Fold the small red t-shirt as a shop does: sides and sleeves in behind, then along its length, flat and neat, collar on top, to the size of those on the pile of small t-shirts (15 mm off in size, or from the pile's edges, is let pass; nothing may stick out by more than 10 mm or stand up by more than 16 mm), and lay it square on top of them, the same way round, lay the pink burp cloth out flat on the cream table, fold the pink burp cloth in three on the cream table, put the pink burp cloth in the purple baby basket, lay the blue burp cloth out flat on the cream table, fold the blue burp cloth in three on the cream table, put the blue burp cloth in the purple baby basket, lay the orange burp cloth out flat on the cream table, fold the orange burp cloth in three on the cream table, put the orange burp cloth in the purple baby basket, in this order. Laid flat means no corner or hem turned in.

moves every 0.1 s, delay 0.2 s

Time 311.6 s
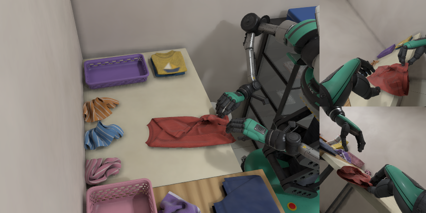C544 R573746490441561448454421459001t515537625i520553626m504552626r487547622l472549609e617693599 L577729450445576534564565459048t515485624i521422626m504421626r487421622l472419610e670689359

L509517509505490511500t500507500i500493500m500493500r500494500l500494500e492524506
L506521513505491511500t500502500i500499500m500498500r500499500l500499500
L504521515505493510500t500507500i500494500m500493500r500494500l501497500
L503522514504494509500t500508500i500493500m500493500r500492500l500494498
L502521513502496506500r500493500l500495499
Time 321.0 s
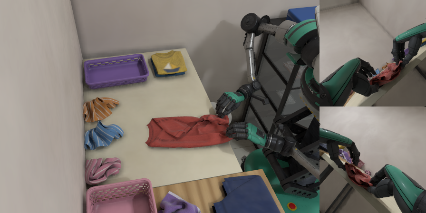C544 R573746490441561448454421459001t515536625i520553626m504552626r487547622l472549609e617693599 L577744462419553524551585485026t515474625i521432626m504433626r487430622l472429609e660716371

L502503500t500495500i500506500m500506500r500506500l500505500
L502503500t500495500i500505500r500506500l500505500
L502502500t500497499i500502499m500501499r500507499l500508500
L502502499t501490497i500505498m500503499r500508499l500509500
L502502499t501485495i500508497m500505498
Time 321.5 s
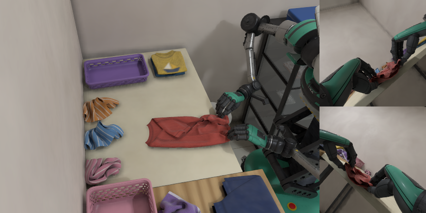C544 R573746490441561448454421459001t515537625i520553626m504552626r487547622l472549609e617693599 L578746462419553524551585485011t515467625i521441626m504441626r487440622l472436609e661717371

Lt501484494i500508497m501506498
L500501500i500507498
hold
Lt501488496m500503499
Ll500501500
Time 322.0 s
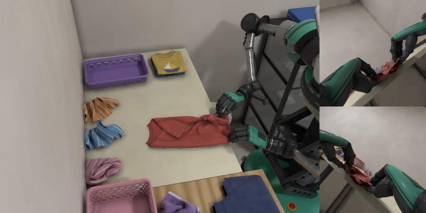C544 R573746490441561448454421459001t515537625i520553626m504552626r487547622l472549609e617693599 L578747462419553524551585485001t516460623i521444624m504444624r487447621l472445609e662717371

L501499500m500504499r500501500
Lt501487495i499508497
R501497499500500499500 L500497499499500499500l501501500
R502495499 L500494498499501497500r500501500
R502493499501500499500 L500492497499501497500m500504498
R502493498 L500491497499501497500
R502492498501501500500 L500490497499502496500
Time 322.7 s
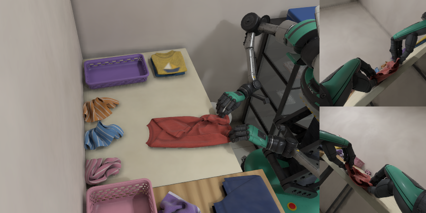C544 R574745489441562448454422459001t515536625i520553626m504552626r487547622l472549609e618693599 L578746461420555524553583484000t516460623i521444625m504445625r487449621l473447609e662716371

R503492498501501499500 L500490496498502495500
R503492498 L500490497498502496500
R503492498 L500491497499501496500
R502493499501501499500 L500492498499501496500
R502494499 L500493498499501497500
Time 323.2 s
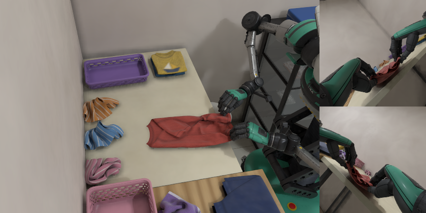C544 R575741488442564449452423458001t515536625i520553626m504552626r487547622l472549609e618692600 L578741460425561525558579480000t516460623i521444625m504445625r487449621l473447609e663711367

hold
L500498499
hold
hold
hold
R496494500 L496494500500501500500e496495499
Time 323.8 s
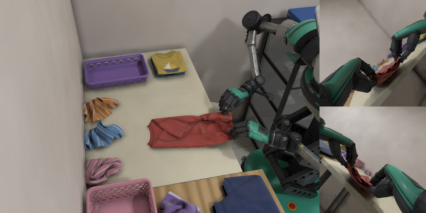C544 R576739488442565450451424458001t515536625i520553626m504552626r487547622l472549609e619691600 L578739459428564525561577479000t516460623i521444625m504445625r487449621l473447609e664708366

R492489500 L492489500e494493498
R490486500499501501500 L490487500500501500500e494494499
R490486500 L490487500500501501500e495495499
R490486500 L489486499500501501500
R489486499 L488486499500501501500
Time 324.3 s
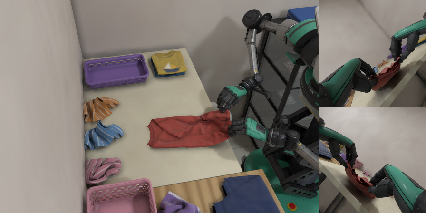C544 R572735488441564450451423459001t515536625i520553626m504552626r487547622l472549609e619690601 L575735459428564526560577478000t516460623i521444625m504445625r487449621l473447609e662706366

R488484499499501501500 L487485499
R486484500500501500500 L486485499500501500500
R484483500502501498500 L485484499499502497500
R483482499504500495500 L484482500498503494500
R483481498505500493500 L482480500497503492500
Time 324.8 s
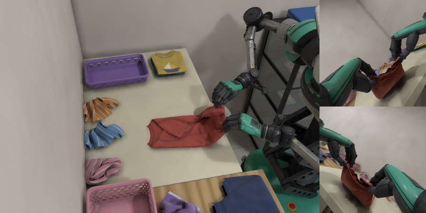C544 R566727488441564451451423459001t515536625i520553626m504552626r487547622l472549609e619687601 L568727458428564527560577477000t516460623i521444625m504445625r487449621l473447609e659703365

R482480498506500492500 L481480499496502491500
R481480498506500492500e492481496 L480481498495502491500
R480481498506500492500 L480482499495503491500
R481484498507500491500 L480484499495503490500e481468505
R481486498508500490500 L480485499495502489500
